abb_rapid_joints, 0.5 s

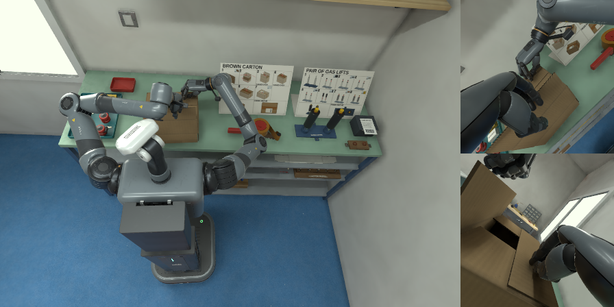R joints 45 44 -20 97 110 -70 -45, 584 -55 1047, 4 50 -86, 4 86 50, 0, tips 14 48 120, 24 52 125, 6 54 126, -13 47 121. L joints 91 51 -52 134 84 -101 88, 404 -26 1142, -11 4 -99, -97 21 12, 22, tips 17 -27 124, 25 -66 125, 6 -67 125, -14 -67 121. Torso joints 621. Base. Camera -324 -155 2044, 49 -10 -86, -6 -100 8
T_ROB_R: MoveAbsJ [44.9,44.5,-20.3,97.1,109.9,-70.2,-45.5], vmax, fine, tool0;
T_ROB_R: g_MoveTo 0.0;
T_ROB_R: Set_thumb [14.4,47.7,120.5];
T_ROB_R: Set_index [23.9,52.3,125.4];
T_ROB_R: Set_middle [5.6,53.9,126.4];
T_ROB_R: Set_ring [-12.6,47.3,121.2];
T_ROB_L: MoveAbsJ [91.5,50.7,-52.3,134.1,83.9,-100.7,88.4], vmax, fine, tool0;
T_ROB_L: g_MoveTo 22.3;
T_ROB_L: Set_thumb [17.2,-27.5,123.8];
T_ROB_L: Set_index [25.2,-66.0,124.6];
T_ROB_L: Set_middle [5.6,-66.6,124.8];
T_ROB_L: Set_ring [-14.4,-66.9,120.7];
Set_torso [620.9];
Set_base [0.0,0.0,0.0];

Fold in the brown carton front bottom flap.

T_ROB_R: MoveAbsJ [45.0,44.2,-20.6,96.5,109.8,-70.4,-45.8], vmax, fine, tool0;
T_ROB_R: Set_thumb [17.3,45.2,121.9];
T_ROB_R: Set_index [23.9,47.6,123.8];
T_ROB_R: Set_middle [5.6,47.7,123.5];
T_ROB_R: Set_ring [-12.9,47.2,121.2];
T_ROB_L: MoveAbsJ [89.6,50.9,-54.2,134.6,80.9,-99.2,87.8], vmax, fine, tool0;
T_ROB_L: g_MoveTo 22.5;
T_ROB_L: Set_thumb [17.3,-27.1,123.8];
T_ROB_L: Set_index [24.9,-66.2,124.7];
T_ROB_L: Set_middle [5.6,-66.8,124.8];
T_ROB_L: Set_ring [-14.8,-67.1,120.7];
